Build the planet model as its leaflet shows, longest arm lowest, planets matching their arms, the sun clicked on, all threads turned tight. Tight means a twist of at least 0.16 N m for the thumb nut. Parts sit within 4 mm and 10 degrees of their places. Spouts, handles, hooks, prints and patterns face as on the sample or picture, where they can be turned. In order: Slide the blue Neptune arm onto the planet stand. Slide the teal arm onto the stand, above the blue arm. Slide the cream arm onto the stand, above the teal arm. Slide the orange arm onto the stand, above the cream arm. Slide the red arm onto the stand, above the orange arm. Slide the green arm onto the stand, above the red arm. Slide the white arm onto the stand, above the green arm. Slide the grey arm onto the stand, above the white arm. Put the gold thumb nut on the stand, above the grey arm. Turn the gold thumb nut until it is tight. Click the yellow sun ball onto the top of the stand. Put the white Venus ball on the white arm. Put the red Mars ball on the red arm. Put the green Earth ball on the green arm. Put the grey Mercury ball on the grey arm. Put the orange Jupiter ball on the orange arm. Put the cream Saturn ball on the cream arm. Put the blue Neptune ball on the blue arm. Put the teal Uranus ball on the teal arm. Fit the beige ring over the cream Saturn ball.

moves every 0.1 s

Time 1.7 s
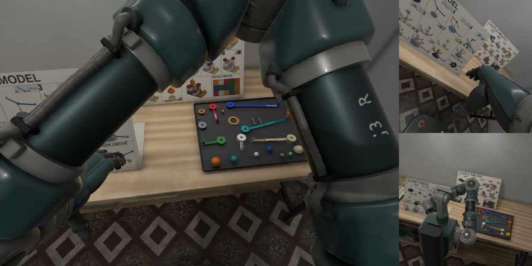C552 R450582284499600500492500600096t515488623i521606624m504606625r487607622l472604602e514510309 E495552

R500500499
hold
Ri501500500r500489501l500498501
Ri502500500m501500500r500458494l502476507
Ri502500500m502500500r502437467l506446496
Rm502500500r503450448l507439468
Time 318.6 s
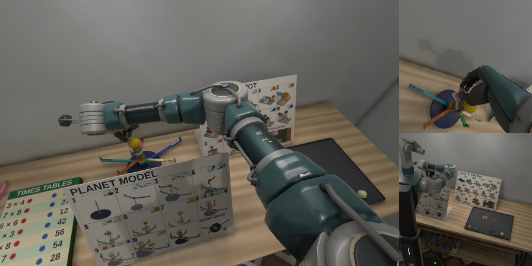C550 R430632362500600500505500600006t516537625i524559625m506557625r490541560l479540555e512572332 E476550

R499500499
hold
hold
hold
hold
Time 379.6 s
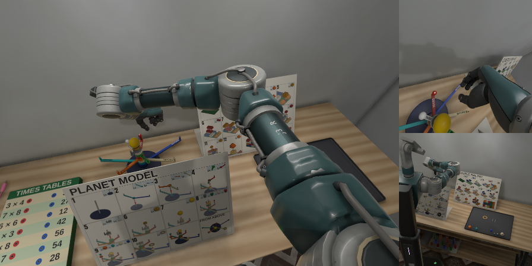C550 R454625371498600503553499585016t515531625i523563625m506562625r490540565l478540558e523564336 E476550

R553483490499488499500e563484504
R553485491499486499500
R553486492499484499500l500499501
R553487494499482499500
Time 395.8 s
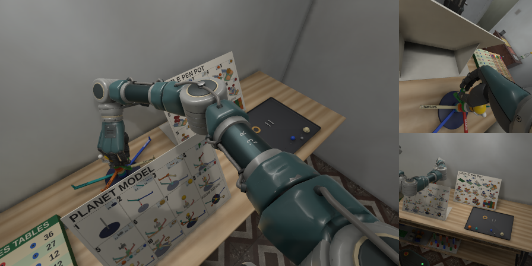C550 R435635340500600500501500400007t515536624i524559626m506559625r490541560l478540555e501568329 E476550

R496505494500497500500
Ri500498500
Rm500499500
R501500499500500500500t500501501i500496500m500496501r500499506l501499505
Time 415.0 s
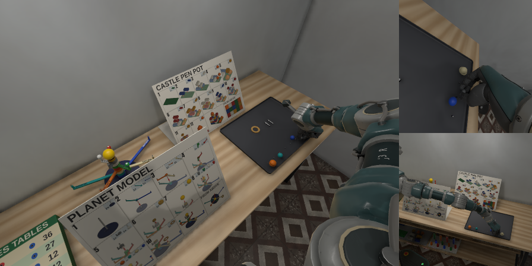C550 R612669392500600500589501546005t515536625i523555625m506557626r490540563l479540557e589568314 E476550

Rt499504499m500497499r500501498
hold
R500497498
R499490498
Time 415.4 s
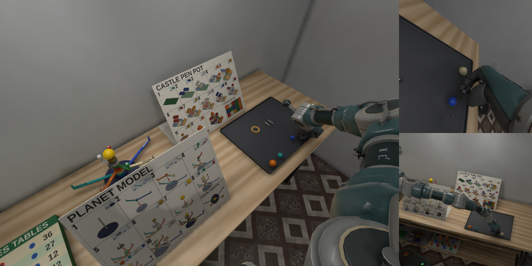C550 R613669392500600500589501546005t515535625i523555625m506557626r490541561l479540556e589568313 E476550

R498479498501499500500
R494465498501498500500
R490454498500497500500
R480449499500494500500
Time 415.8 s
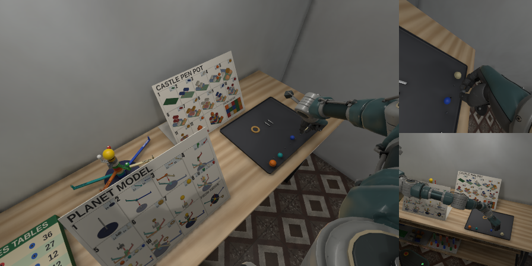C550 R610654392500600500587500549005t515535625i523555625m506557626r490541561l479540556e595562309 E476550

R470451499500490500500
R459458499499486500500
R453464499499483500500
R448470499500482500500
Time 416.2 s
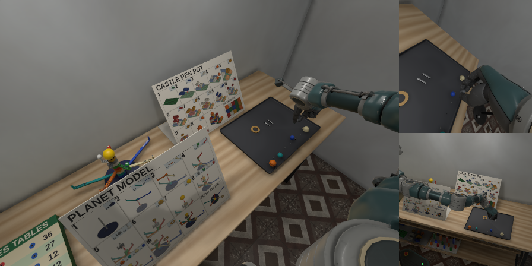C550 R594638392500600500576500565005t515535625i523555625m506557626r490541561l479540556e601557302 E476550

R446474498500481501500
R444478497500480501500e500495501
R444480496500479500500e498495504
R444483495500479500500e497495506
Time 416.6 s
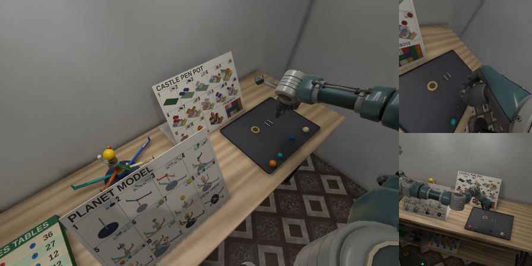C550 R572630391501600500555499583005t515535625i523555625m506557626r490541561l479540556e602555302 E476550

R444486495499480501500e494497508
R445488494499480501500e493498509
R446489493500480501500e492499510
R447489492500479500500e492498510
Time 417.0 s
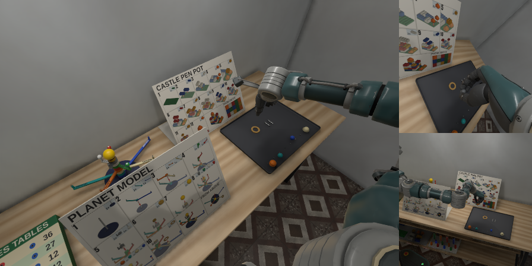C550 R551625389500600500530500595005t515535625i523555625m506557626r490541561l479540556e599554305 E476550

R447490492500479500500e490498513
R448491491500480501500e489498513
R448493491500480501500e488498512
R449493490500480501500e487497513
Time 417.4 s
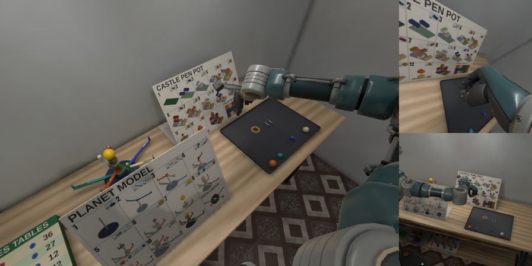C550 R530622386500600500502500600005t515535625i523555625m506557626r490541561l479540556e595553310 E476550

R450494489500479500500e486497514
R451494488500479500500e485497514
R451495487500479501500e484497514
R451495486500480501500
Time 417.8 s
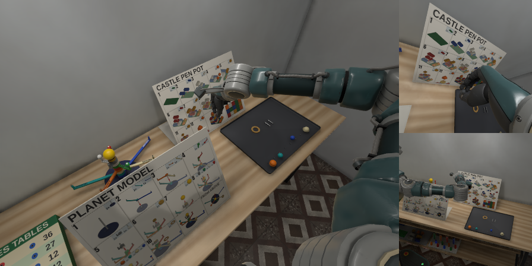C550 R510619381500600500473500596005t515535625i523555625m506557626r490541561l479540556e589551316 E476550

R452496486500480501500
R453497485500480500500
R454498484500480500500
R454497484500480500500
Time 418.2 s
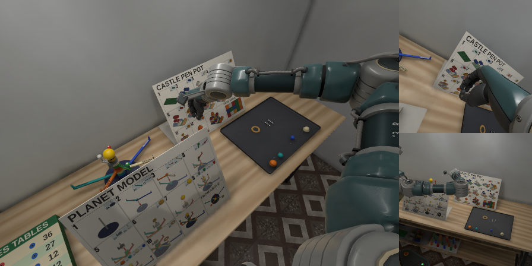C550 R492618376500600500448500585005t515535625i523555625m506557626r490541561l479540556e581551322 E476550

R455497483500479501500e477497514
R455498482500479501500e475496514
R456499481500479501500e475497513
R457500481500480500500e473500513
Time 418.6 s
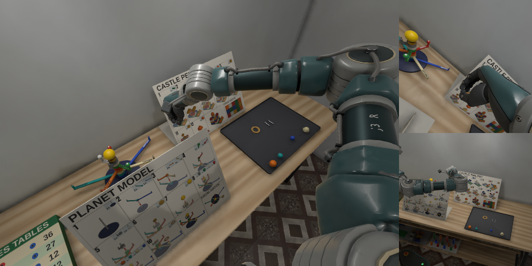C550 R474618369500600500426500567005t515535625i523555625m506557626r490541561l479540556e571550328 E476550

R457499481500480500500e473500512
R457500479500480500500e472500511
R458501478500479501500e471502510
R459501478500479500500e471501509
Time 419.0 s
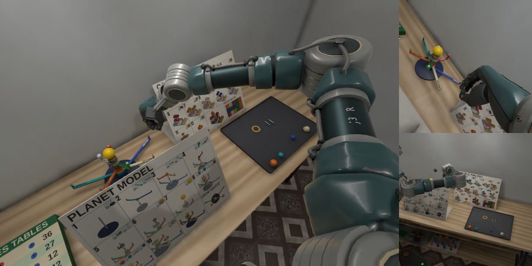C550 R457618361500600500410500543005t515535625i523555625m506557626r490541561l479540556e559549333 E476550

R460500477500480500500
R460503476500480500500
R461504475500480501500
R461504475499479501500
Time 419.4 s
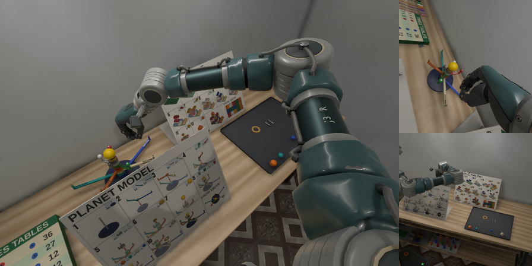C550 R442619352500600500401500517005t515535625i523555625m506557626r490541561l479540556e547551336 E476550

R462504474500479500500e464510504
R462506473500479500500e462512502
R463507473500480500500e463513500
R467510474500482501500
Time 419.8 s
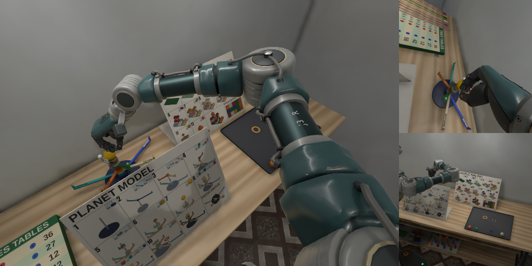C550 R427622342500600500401500488005t515535625i523555625m506557626r490541561l479540556e532556337 E476550

R472513477500484501500
R482515484500489500500
R490515491500494500500
R496510496
